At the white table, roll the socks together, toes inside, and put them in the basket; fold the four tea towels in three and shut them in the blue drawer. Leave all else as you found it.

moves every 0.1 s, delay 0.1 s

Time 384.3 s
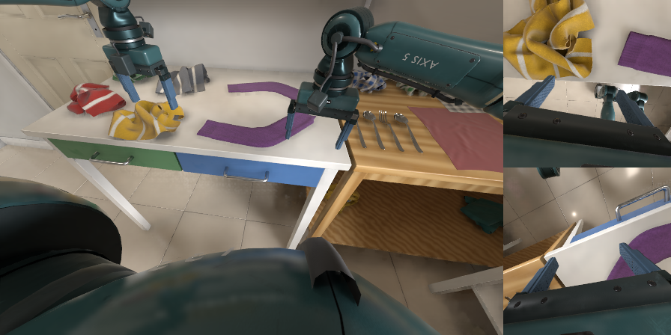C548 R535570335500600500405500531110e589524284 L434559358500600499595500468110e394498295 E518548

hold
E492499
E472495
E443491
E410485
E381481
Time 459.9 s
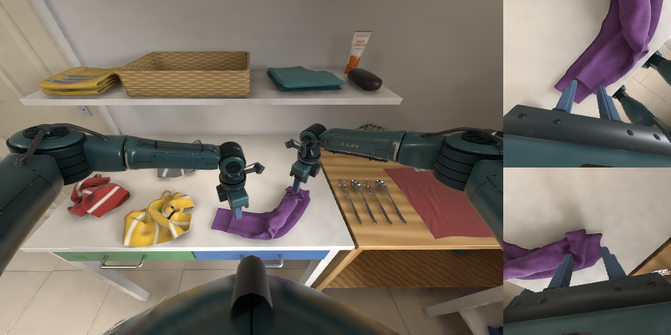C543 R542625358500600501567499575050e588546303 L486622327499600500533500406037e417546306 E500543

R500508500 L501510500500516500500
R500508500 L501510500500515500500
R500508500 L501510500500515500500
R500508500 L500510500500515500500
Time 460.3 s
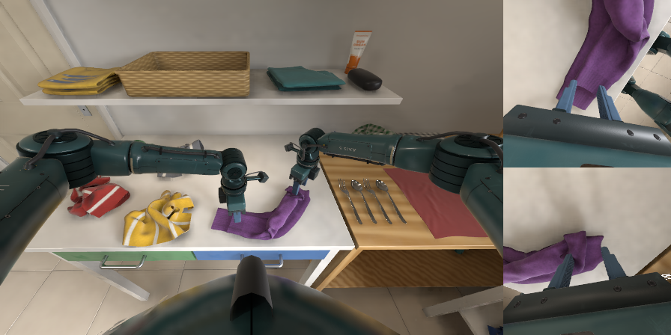C543 R542629358500600501567499575050e587548303 L487626327499600500511500401037e418548306 E500543

R500508500 L500510500500515500500
R500507500 L501508500500512500500
R500505500 L501505500500508500500
L500503500500504500500
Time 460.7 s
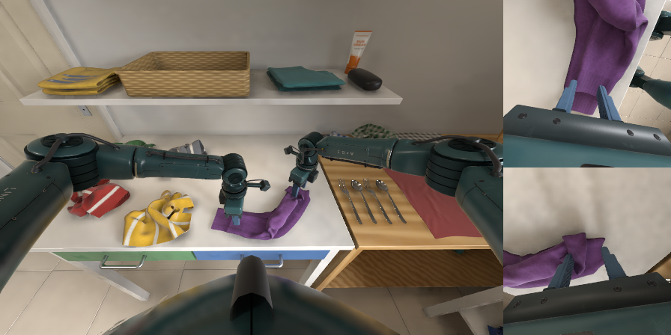C543 R542632358500600501567500574050e586550303 L487630327499600500491500400037e419550306 E500543

hold
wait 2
R500501500
R500504500
R500506500
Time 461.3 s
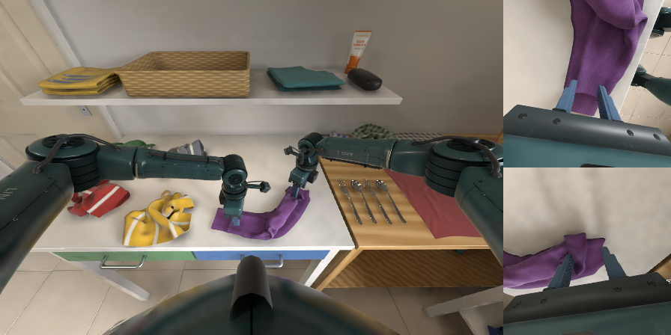C543 R542632358500600501567499575050e586550303 L487631327499600500489500401037e419550306 E500543

R501507500
R501507500
R500500500
hold
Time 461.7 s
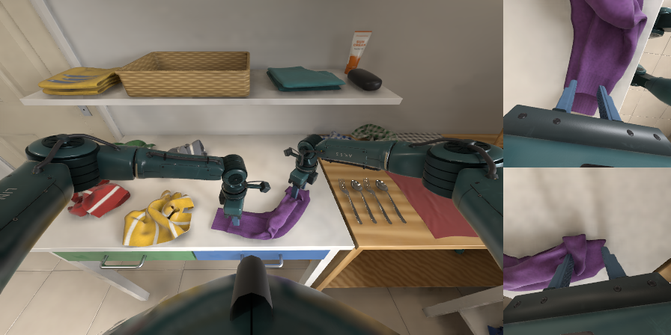C543 R542634358500600501567500575050e586551303 L487630327499600500489500401037e419550306 E500543

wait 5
R501501500
R501502500
R501503500
R500503500500500500493
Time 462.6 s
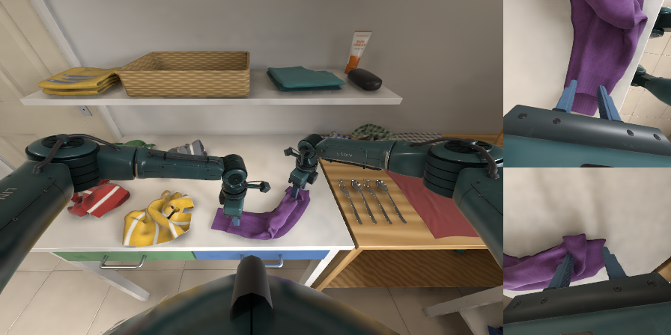C543 R542633358500600501567500575050e586551303 L487630327499600500489500401037e419550306 E500543

hold
hold
hold
R501503500500500499493
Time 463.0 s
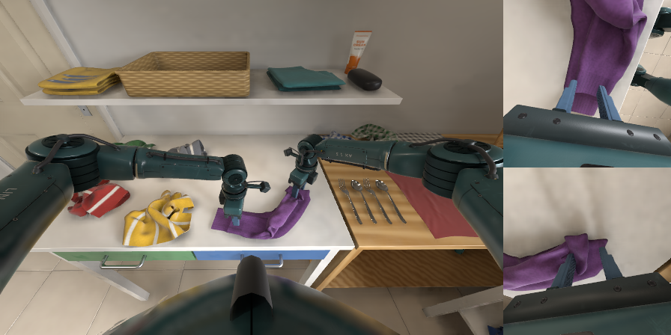C543 R541634358499600500567500575043e586551303 L487630327499600500489500401037e419550306 E500543

hold
R502503501500500499492
R502503501
R502503500500500500493
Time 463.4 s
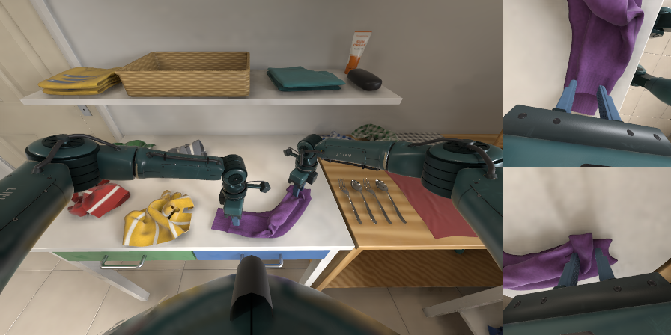C543 R541634358500600500566500575028e585551303 L487630327499600500489500401037e419550306 E500543

R501503500
R501503500501500500490
R501503500501500499490
hold
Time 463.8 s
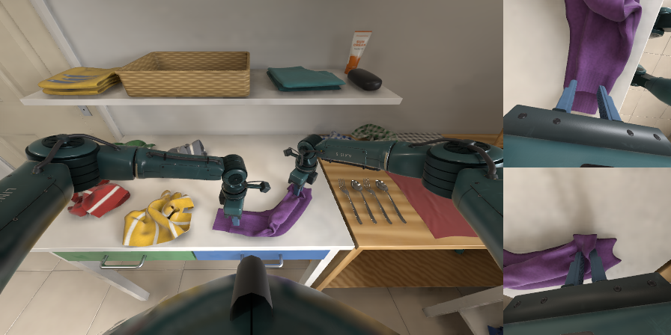C543 R541634358499600500566500575012e586551303 L487630327499600500489500401037e419550306 E500543

hold
R502503501500500500496
hold
R502504500
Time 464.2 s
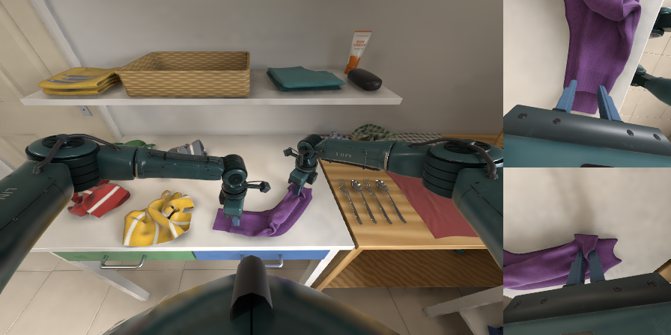C543 R541634358499600501566500575007e586551303 L487630327499600500489500401037e419550306 E500543

hold
R501503500500500499495
hold
R501504500
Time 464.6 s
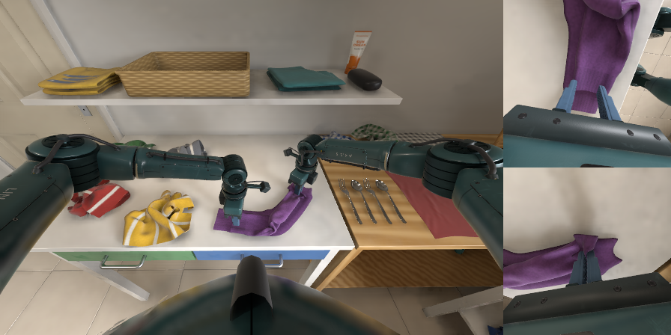C543 R541634358500600501566500575004e586551303 L487630327499600500489500401037e419550306 E500543

hold
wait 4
L501501502500500500494
L502503504500500500489
L503503506
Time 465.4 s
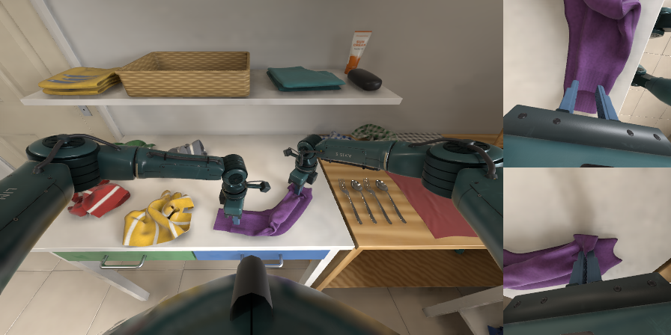C543 R541634358500600501566499575004e586551303 L487631327499600500489500401027e419550306 E500543

L503503505
L502502503
hold
L500500501
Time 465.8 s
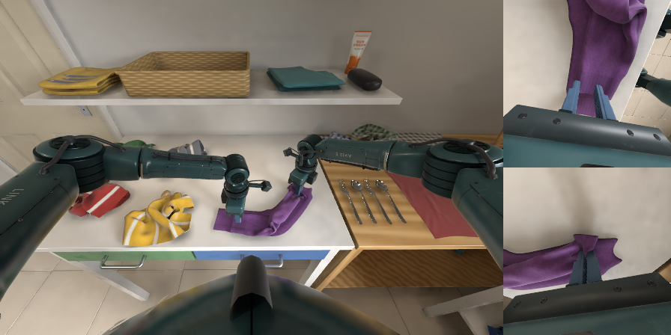C543 R541634358500600501566500575004e586551303 L488632329499600500489500401026e420551307 E500543

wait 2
L500503500
L500505500
L500507501
L500506501
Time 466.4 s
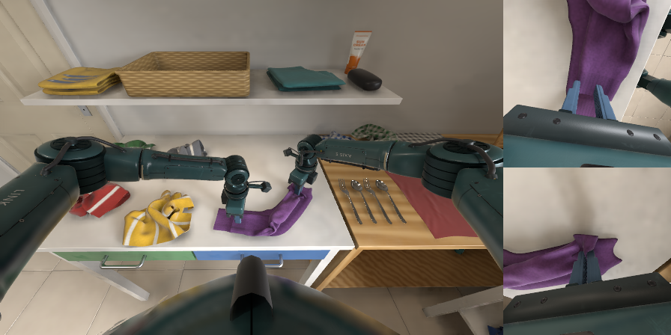C543 R541634358500600501566500575004e586551303 L488633329500600500489500401026e421552307 E500543

L500506500
L500506500
L500507500
L500507500
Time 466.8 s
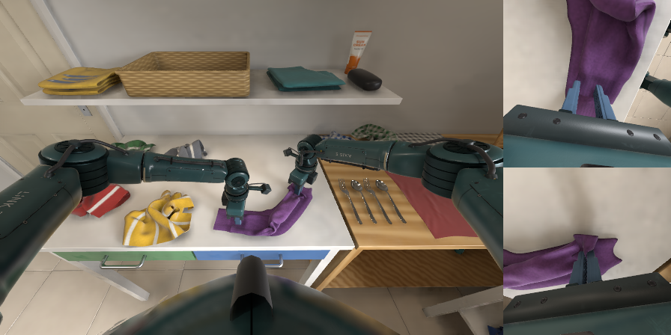C543 R541634358500600501566499575004e586551303 L488635329499600500489500401026e421553306 E500543

R500501501 L500500500
hold
hold
hold
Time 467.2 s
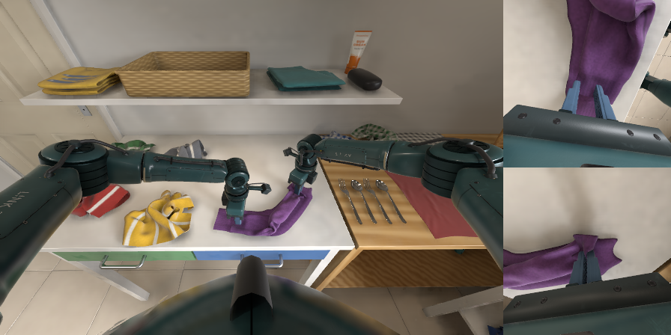C543 R541633358500600500566500575004e585551303 L488635329499600500489500401026e421553306 E500543

hold
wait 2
L499501500
L497501501
L494501501
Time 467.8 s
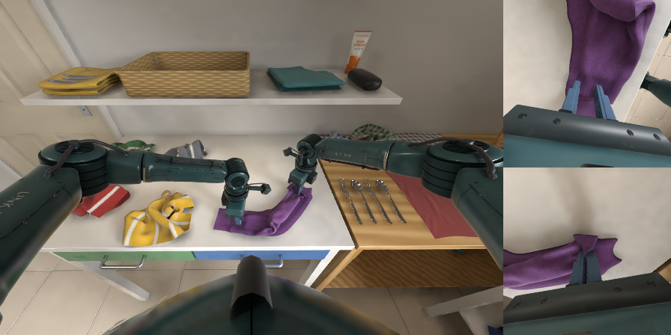C543 R541633358500600501566499575004e585551303 L488635329500600500489500401026e421553306 E500543

L492501502
L491501502
L491501502
L491501501
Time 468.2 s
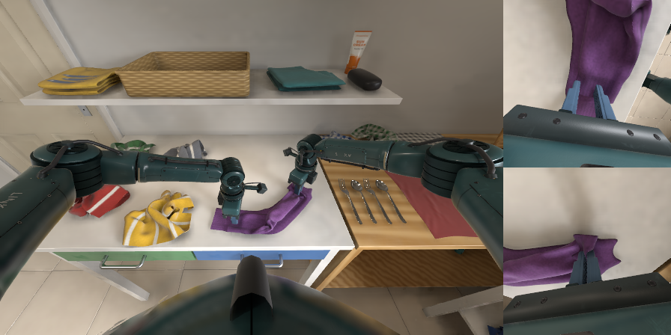C543 R541633358500600501566499575004e585551303 L484635330500600500489500401026e418553306 E500543

L491501502
L491501502
L491501502
L491501502
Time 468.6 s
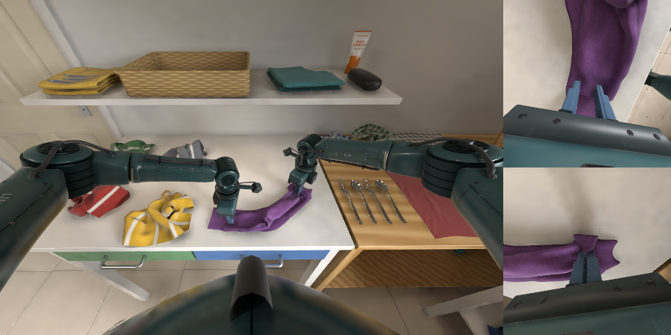C543 R541633358500600501566499575004e585551303 L481635330500600500489500401026e416553305 E500543

L490501502
L491501501
L491501501
L491501502
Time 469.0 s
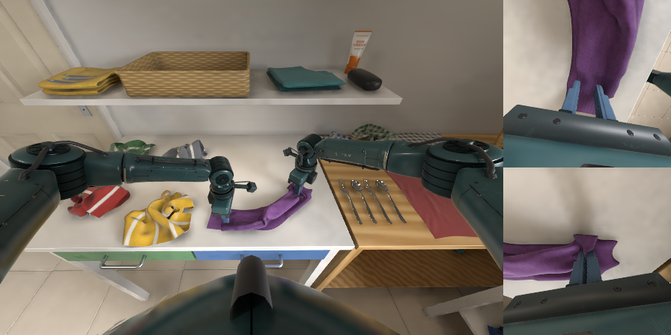C543 R541633358500600501566499575004e585551303 L477635331500600500489500401026e413552304 E500543

L491501502
L492501502
L492501502
L494501501
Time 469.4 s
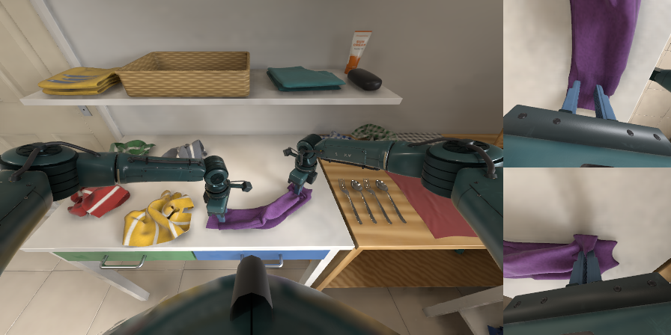C543 R541633358500600501566499575004e585551304 L474635331500600500489500401026e410552303 E500543

L496501500
R501501500
hold
hold
hold
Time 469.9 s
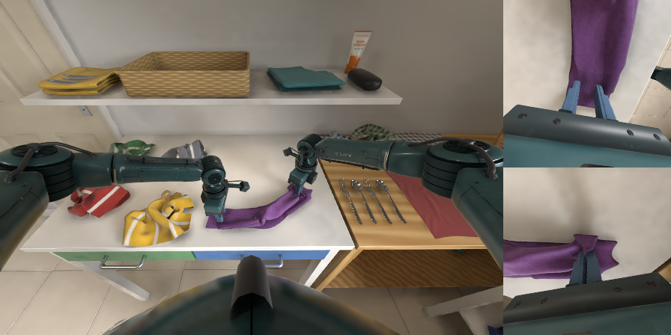C543 R541633358500600501566499575004e585551303 L472635331500600500489500401026e409552302 E500543

R500501500500500500510 L500497500
R499500499500500500514 L501493500
R498499498 L502486500
R498497498500500500505 L502480499
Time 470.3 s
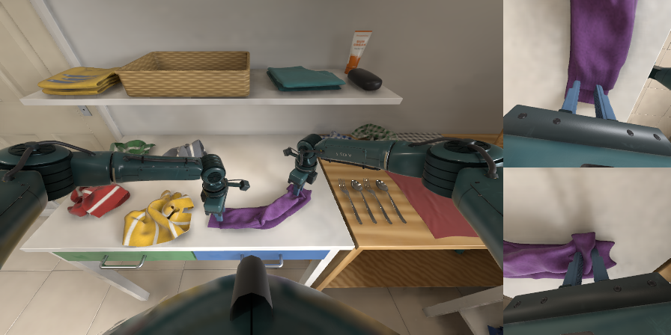C543 R541633358500600501566500575018e586551303 L472633331499600500489500401026e408551302 E500543

R499493499 L497477496
R499490499500500500503 L493478492
R499488500 L490478490
R500488500500500500503 L488478489
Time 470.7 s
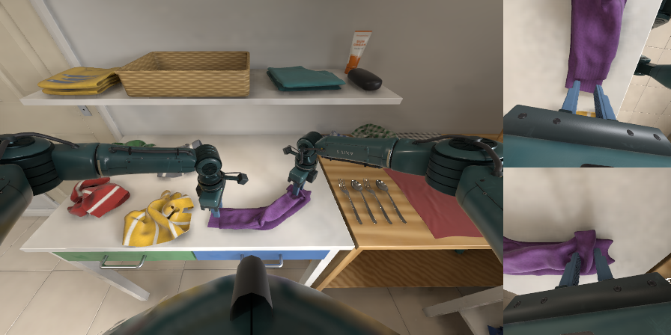C543 R540630357500600501566500575025e586549303 L471624329499600500489500401026e405547301 E500543

R500489501 L488478490500499500500
R501491501 L489480491500497500500
R502494502 L491484494499492500500e489488494
R503498502 L492489497499487500500
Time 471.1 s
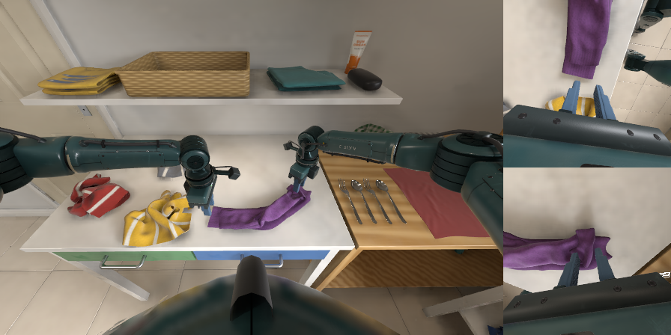C543 R541626357500600501566499575028e587547303 L466615325499600500492500400026e398543298 E500543

R503500503 L493491499500484500500
R503500503 L493491499500483500500
R503500503 L493490498500484500500
R504500503 L493490498500484500500
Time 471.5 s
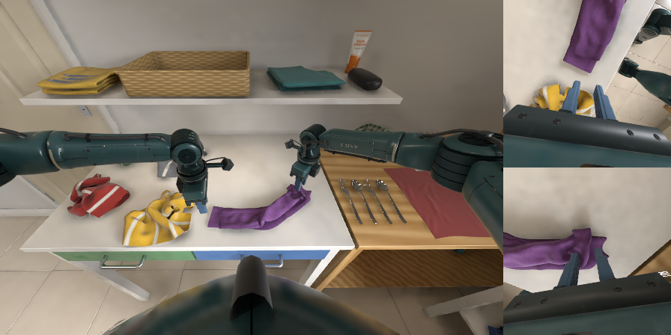C543 R542625359500600500566500575028e587547303 L463611325500600500515500401026e395540296 E500543

R504500503 L493490499500484500500
R504500503 L493490499500484500500
R503500503 L493490498500484500500
R503500503 L493491498500484500500
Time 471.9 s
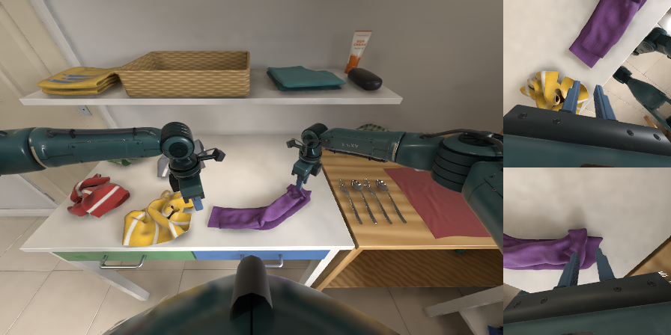C543 R544625360500600500566500575028e587547303 L460606324500600500538500407026e392538293 E500543

R503500503 L493490499500484500500
R504500503 L493490499500484500500
R504500503 L493490498500484500500
R504500503 L493491498499484500500e496493496
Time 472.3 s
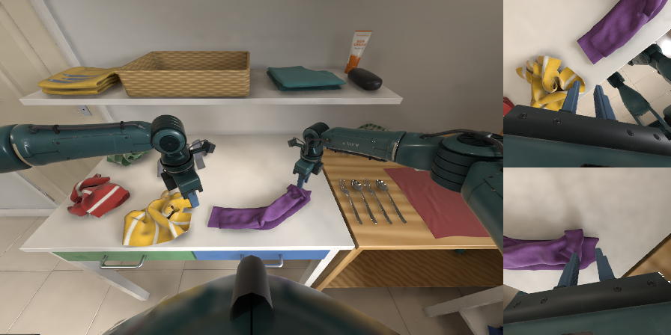C543 R545625361500600501566500575028e587547303 L457602323500600500558500419026e390537291 E500543

R503500503 L494491499500485500500
R503501503 L494491499500486500500
L495494499500489500500
R501500501 L497496499500493500500
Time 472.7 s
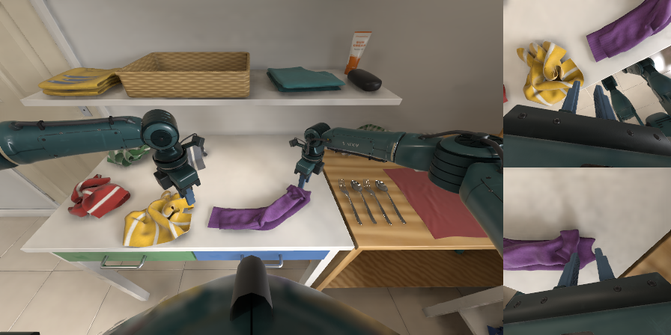C543 R546626362500600500566500575028e587548303 L454599323500600500574500433026e388535289 E500543

hold
hold
L500500500
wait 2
R501501500500501501500
R502504501499502501500
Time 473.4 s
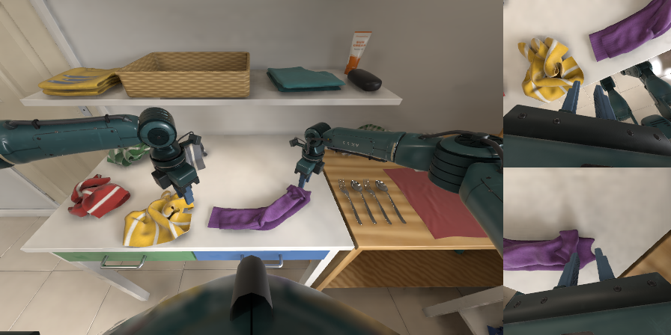C543 R546626363500600501566500575028e587548303 L454598323500600500577500436026e387535288 E500543

R504507501498505502500
R504509502497506503500
R505511502496507504500
R504512502496507504500
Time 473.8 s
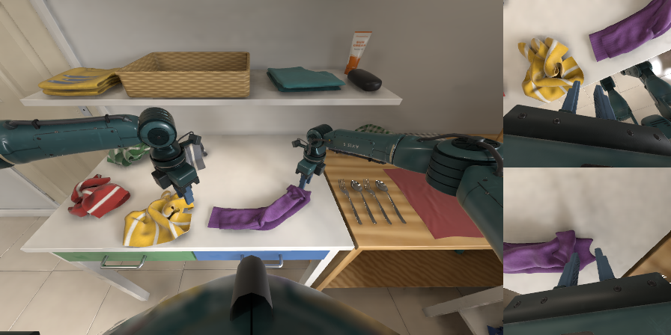C543 R548629363497600498570503571028e587550303 L454598323500600500577500436026e387535289 E500543

R505512502496508504500
R503510501497507503500
R499507497498504502500
R494503495
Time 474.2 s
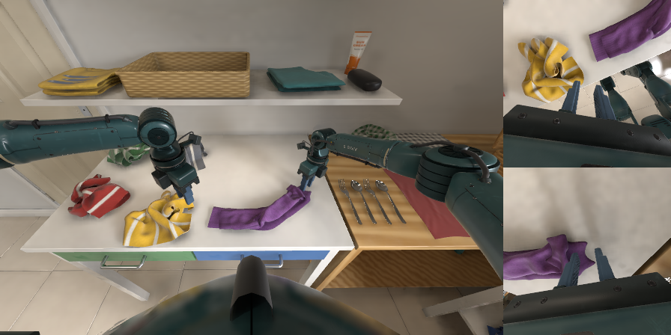C543 R550634364491599493577512562028e584554303 L454598323500600500577500436026e387535288 E500543

R493501495
R495500497
R498500499
hold
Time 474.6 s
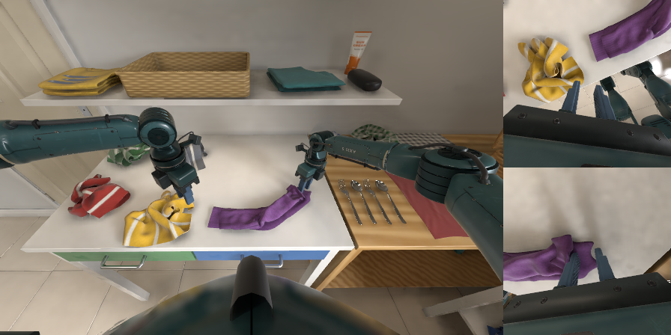C543 R547634362490599492578512562028e585554303 L454598323500600500577500436026e387535289 E500543

hold
R500501500
R500504500
R500506500
R500506500
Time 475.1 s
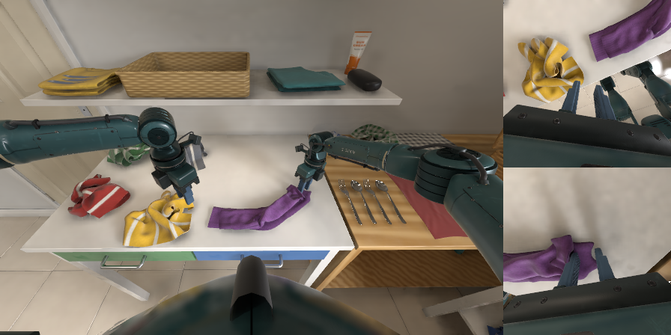C543 R547635362490599492578512562028e584555303 L454598323500600500577500436026e387535289 E500543

R500500500
hold
hold
hold
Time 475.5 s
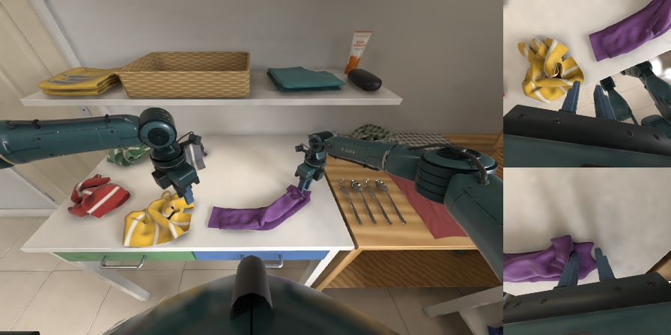C543 R547635362491599492578512562028e584554303 L454598323500600500577500436026e387535288 E500543

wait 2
R500501500
R500502500
R500503500
hold
R500504500500500500493
hold
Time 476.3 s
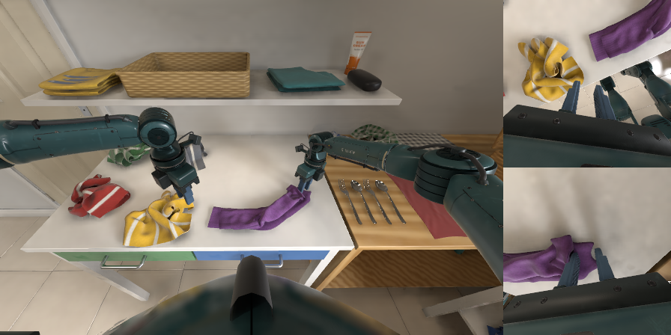C543 R547635362491599493578512562028e584555303 L454598323500600500577500436026e387535289 E500543

R498503498
hold
R498504498499500501492
hold
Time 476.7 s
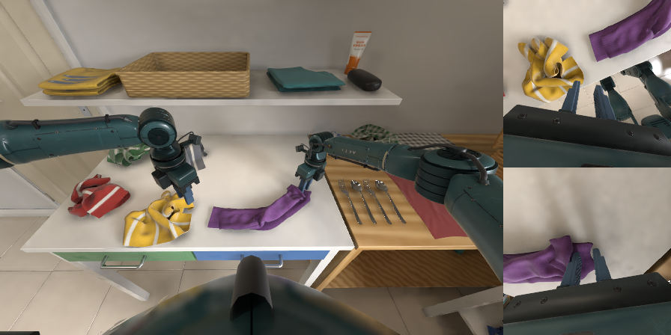C543 R548635362491599493578511562018e585554303 L454598323500600500577500436026e387535289 E500543

hold
hold
R497504498499500501495
hold
hold
